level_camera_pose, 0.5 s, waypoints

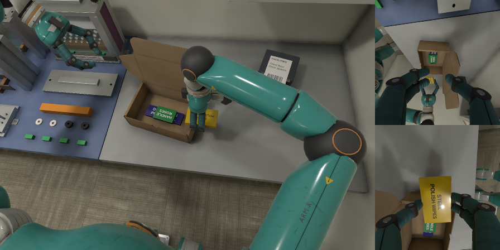R -10 606 310, 0 100 -2, -19 -2 -98, 51, tips 0 -36 145, 12 32 146, -12 32 146. L -318 481 452, 57 81 -16, 30 -3 95, 30, tips 0 24 145, 12 -23 147, -12 -23 146. Base. Camera 1505, -8 90 42, 100 8 0
R497652327500600498481498402051t500500500i500500500m500500500 L420620363557581484530497595030t500500500i500500500m500500500 B500500500

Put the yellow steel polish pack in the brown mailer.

R465654342500600499466499406036t500517496i500487497m500487497 L420621363557581484530497595030m500499500
